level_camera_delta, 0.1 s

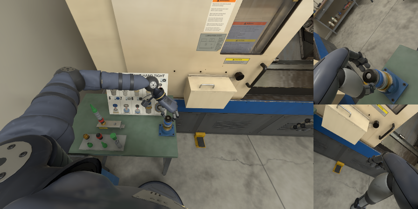R 472 355 135, 0 100 0, 21 0 98, 96, tips 15 -12 123, 21 106 124, 4 106 125, -13 107 122, -28 104 102. L 65 539 359, 2 100 1, -90 1 43, 36, tips 16 -21 124, 24 -72 125, 6 -72 125, -10 -40 64, -22 -40 57. Base. Head 22 50. Camera 699, 0 77 64, 100 0 0

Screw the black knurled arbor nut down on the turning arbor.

Rt500500500r500500500l500500500 L500502500500500500499i500500500m500500500r500500501l500500500
